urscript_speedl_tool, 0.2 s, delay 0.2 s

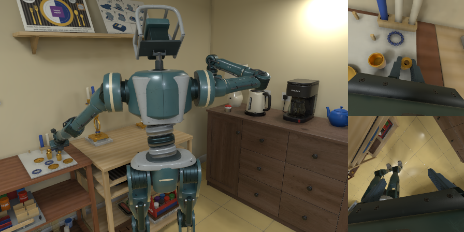R 221 287 1399, 0 100 0, 99 0 16, 110. L -797 663 1470, -41 71 58, 82 0 57, 23. Base. Camera 696, 0 28 96, 100 2 0

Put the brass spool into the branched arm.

speedl(in_tool([0.000, 0.000, 0.000, 0.00, 0.00, 0.00]), a=5) # right
rq_move(0) # right
speedl(in_tool([0.126, 0.001, -0.125, 0.00, 0.00, 0.00]), a=5) # left
rq_move(224) # left
set_base([0.000, 0.000, 0.00])
